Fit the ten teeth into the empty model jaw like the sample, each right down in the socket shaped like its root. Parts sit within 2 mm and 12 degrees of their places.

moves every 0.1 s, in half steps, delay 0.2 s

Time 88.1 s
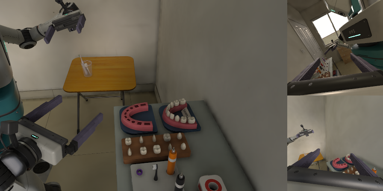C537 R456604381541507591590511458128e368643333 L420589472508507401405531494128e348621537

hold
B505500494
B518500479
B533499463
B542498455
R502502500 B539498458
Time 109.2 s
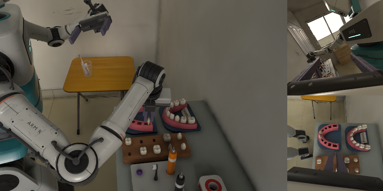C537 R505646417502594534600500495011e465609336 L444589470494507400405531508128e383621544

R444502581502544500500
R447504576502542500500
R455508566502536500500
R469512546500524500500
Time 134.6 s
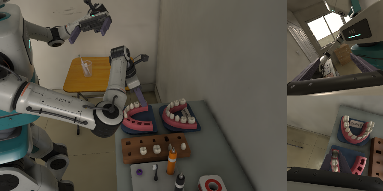C537 R502661456535593509525500403034e474611376 L444589470494507400405531508128e383621544

R498484500
R500460500
R506450487500510500500
R515458464500528502500e509478493
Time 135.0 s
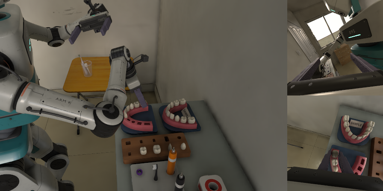C537 R502660456535593509525500403034e474611376 L444589470494507400405531508128e383621544

R524474443500544502500e515462480
R528488431498554500500e516456472
R530498425498558500500e512462471
R531500423500558502500e506476471
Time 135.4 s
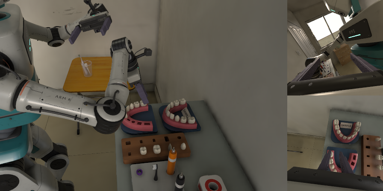C537 R505651449535593503506501400034e476605374 L444589470494507400405531508128e383621544

R531500423500558502500e506472473
R528500425500556502500e506468473
R528500425500556500500e506468475
R528500425500558500500e504468474
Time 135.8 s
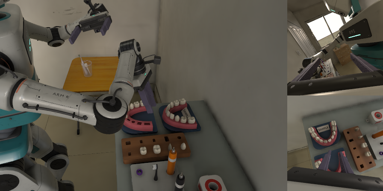C537 R511651432533594487463500407034e478598368 L444589470494507400405531508128e383621544

R530500425500558502500e501480478
R528500425500558502500e499480476
R528502425500556500500e499480476
R530500427500556500500e497486477
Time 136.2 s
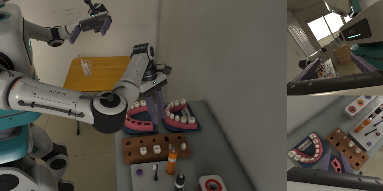C537 R518651416524594475427500432034e479592362 L444589470494507400405531508128e383621544

R525504433500554500500
R522510440500546500500
R516518456500534500500
R509522475500518500500
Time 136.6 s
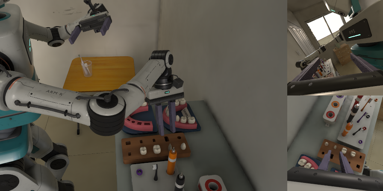C537 R524652398509594467404500473034e478590356 L444589470494507400405531508128e383621544

R505518491500508500500
hold
R500502500
hold
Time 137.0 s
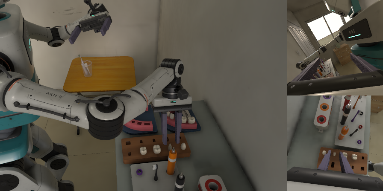C537 R526656393504594467401500486034e478591356 L444589470494507400405531508128e383621544

R500500500
R500510502
R500528502
R502538500
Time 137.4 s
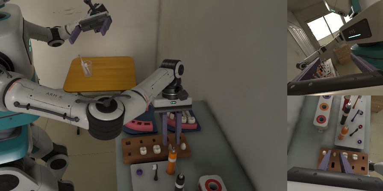C537 R526656393505594467401500486034e478591356 L444589470494507400405531508128e383621544

R502532500
R500522502
R500514502
hold
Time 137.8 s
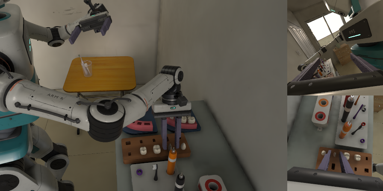C537 R526662393504594466401500486034e478594357 L444589470494507400405531508128e383621544

hold
hold
R500500500500500500466
hold
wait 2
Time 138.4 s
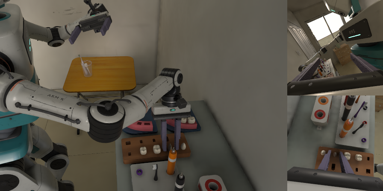C537 R526664394505594467401500485034e477595357 L444589470494507400405531508128e383621544

hold
hold
R498488500
R498464500
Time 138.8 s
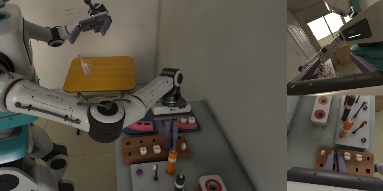C537 R526664394505594467401500485012e477595357 L444589470494507400405531508128e383621544

R497440504500498500500
R491422509500494500500
R474428525498486500500e505454497
R452454544498476500500e504448499
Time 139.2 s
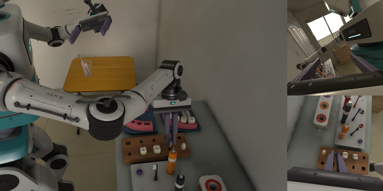C537 R525652395506594467401500483011e478590356 L444589470494507400405531508128e383621544

R436480558500468500500e505454507
R431494561500466502500e504468513
R431500563500464502500
R430500565500464502500
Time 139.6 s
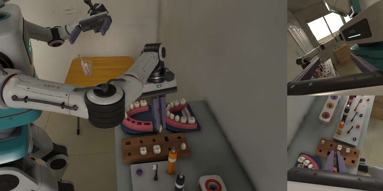C537 R515646404513594468406501465011e479582356 L444589470494507400405531508128e383621544

R428500565502464502500e506488533 Le498500500
R428502565502466502500e505478539
R433504561500468502500e504484541
R442506555500470502500
